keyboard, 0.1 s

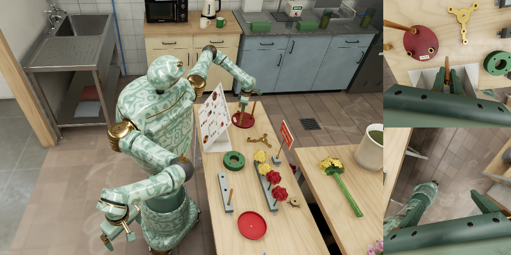R -207 876 382, 0 100 0, -64 0 -77, 110. L 360 1099 1310, 2 100 -1, -27 0 -96, 13. Base. Camera 2118, 1 70 72, 100 -2 0

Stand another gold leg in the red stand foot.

L> d1 w23 q1 x13
